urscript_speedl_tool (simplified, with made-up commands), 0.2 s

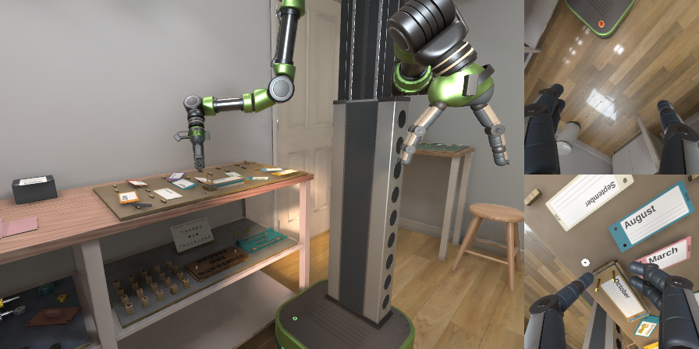R -248 190 1013, 0 100 0, -23 0 97, 49, tips 0 -34 145, 12 33 147, -12 33 147. L 330 81 461, 0 100 0, 97 0 -24, 126, tips 0 75 145, 12 -74 147, -12 -74 147. Base. Camera 295, -1 22 98, 100 3 0

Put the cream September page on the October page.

right: speedl(in_tool([0.091, -0.004, -0.001, 0.00, -0.02, 0.69]), a=5)
right: rq_move(155)
right: set_thumb([0.000, 0.000, 0.000])
right: set_index([0.000, 0.000, 0.000])
right: set_middle([0.000, 0.000, 0.000])
left: speedl(in_tool([0.000, 0.000, 0.000, 0.00, 0.00, 0.00]), a=5)
left: rq_move(0)
left: set_thumb([0.000, 0.000, 0.000])
left: set_index([0.000, 0.000, 0.000])
left: set_middle([0.000, 0.000, 0.000])
set_base([0.000, 0.000, 0.00])
